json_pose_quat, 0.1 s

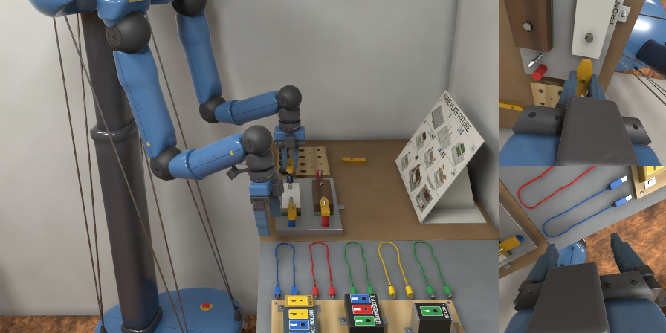R 475 -330 138, 13 -4 -99, -4 -100 3, 94. L 435 83 103, 0 1 -100, -97 -23 0, 23. Base. Camera 830 -1653 964, -26 86 -44, 96 28 -3
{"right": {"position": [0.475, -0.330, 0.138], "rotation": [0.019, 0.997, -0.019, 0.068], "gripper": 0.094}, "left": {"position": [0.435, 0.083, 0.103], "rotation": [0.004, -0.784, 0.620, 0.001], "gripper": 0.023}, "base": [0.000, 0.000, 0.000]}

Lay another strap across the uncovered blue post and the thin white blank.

{"right": {"position": [0.476, -0.330, 0.138]}, "left": {"position": [0.435, 0.081, 0.099], "rotation": [0.001, -0.787, 0.617, 0.003], "gripper": 0.011}}
